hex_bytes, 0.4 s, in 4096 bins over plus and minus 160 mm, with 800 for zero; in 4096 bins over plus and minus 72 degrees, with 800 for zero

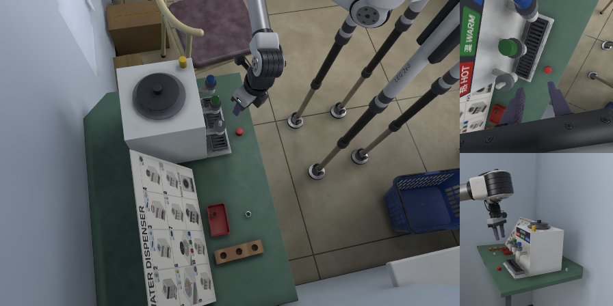R 81 914 490, -20 98 -1, 69 14 71, 40. Base. Camera 1121, 5 94 35, 100 -5 0

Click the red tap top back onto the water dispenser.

7728CEB647CD823689A3C800800800
